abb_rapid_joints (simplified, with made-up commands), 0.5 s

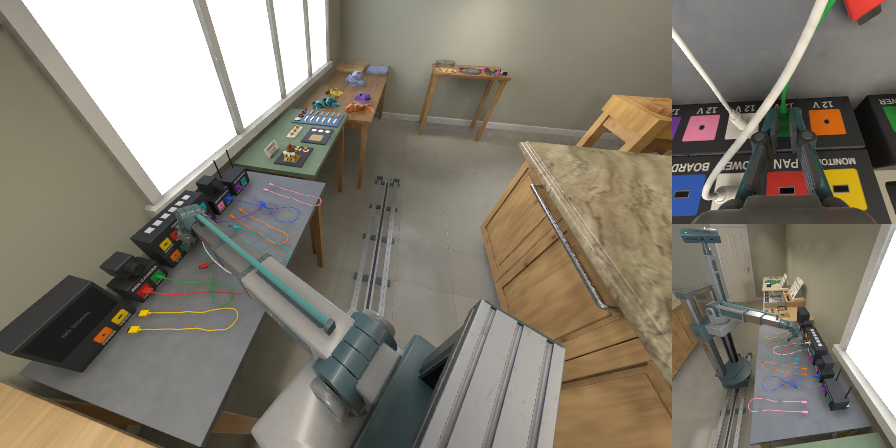R joints -1 86 129 129 15 -59 -29, 866 64 53, 44 22 -87, -43 90 1, 12. Torso joints 655. Base. Camera 6 109 805, 45 -52 -73, -76 -65 0
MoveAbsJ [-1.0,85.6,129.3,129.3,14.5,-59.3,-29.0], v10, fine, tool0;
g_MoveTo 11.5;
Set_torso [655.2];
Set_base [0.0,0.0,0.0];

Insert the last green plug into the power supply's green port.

MoveAbsJ [-1.6,85.7,137.3,137.3,14.3,-58.9,-28.3], v80, fine, tool0;
g_MoveTo 0.0;
